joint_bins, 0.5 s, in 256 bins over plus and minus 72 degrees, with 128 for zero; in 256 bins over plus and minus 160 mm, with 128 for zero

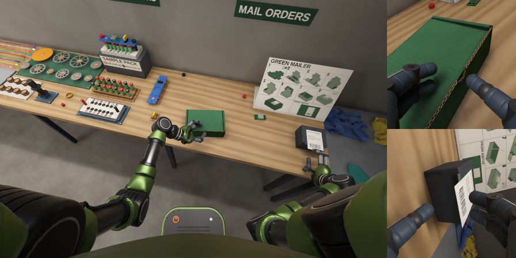R joints 66 -4 97 25 -79 -51, 400 -583 84, 90 -22 -37, 34 -19 92, 42, tips 0 -30 146, 12 29 147, -12 29 147. L joints -11 6 82 56 -88 7, 549 -43 83, 53 -68 -50, -85 -46 -27, 35, tips 0 26 145, 12 -25 146, -12 -26 146. Torso joints 749. Base. Head 0 60. Camera 98 -2 878, 50 0 -87, 0 -100 0

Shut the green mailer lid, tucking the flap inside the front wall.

129 130 125 127 131 123 84 128 128 128 128 128 128 128 128 128 128 128 128 128 128 128 71 128 128 128 128 128 128 128 128 128 128 128 128 128 128 128
